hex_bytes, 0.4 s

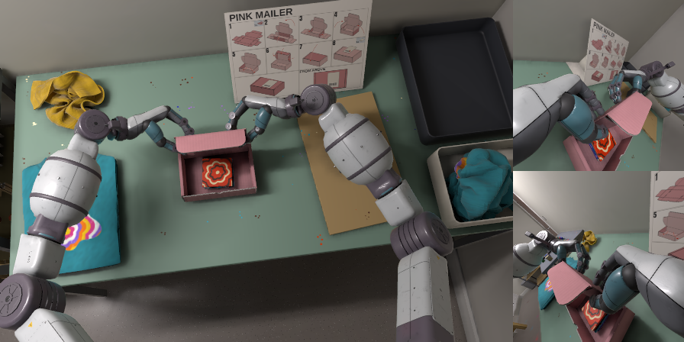R -59 1178 474, -62 45 -64, -65 18 74, 22, tips 23 31 153, 31 74 154, 6 73 154. L -197 1178 457, 77 46 -43, -39 -19 -90, 24, tips 22 -27 154, 30 -72 155, 6 -71 154. Base. Camera 2106, 0 95 30, 100 0 0

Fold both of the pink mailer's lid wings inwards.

7C177A7778FF9257538317EE7437FD7F69178017FF8FA8097E185D7B07178E08B98177FC89D7F87FA6BF7F07FF701801800800800
